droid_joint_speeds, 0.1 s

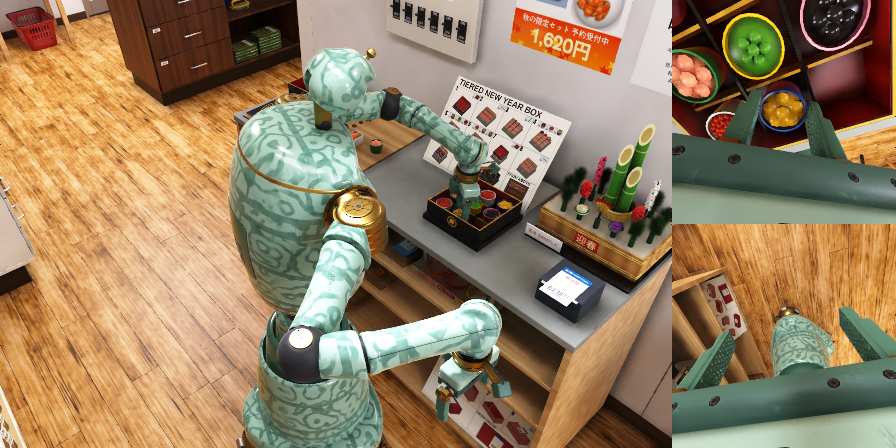R joints 105 135 -92 128 -130 114 -154, 165 -548 158, 1 0 -100, -94 -34 -1, 110. L joints 89 16 -94 85 112 -100 86, 504 40 65, -1 0 -100, -25 -97 0, 47. Torso joints 291. Base. Camera -238 -1050 1112, 24 73 -65, 94 -34 -4

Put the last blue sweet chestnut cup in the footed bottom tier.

[0.00, 0.00, 0.00, 0.00, 0.00, 0.00, 0.00, 0.00, -0.01, 0.01, 0.00, 0.02, -0.02, 0.00, -0.03, 0.49, 0.000, 0.000, 0.000, 0.00]
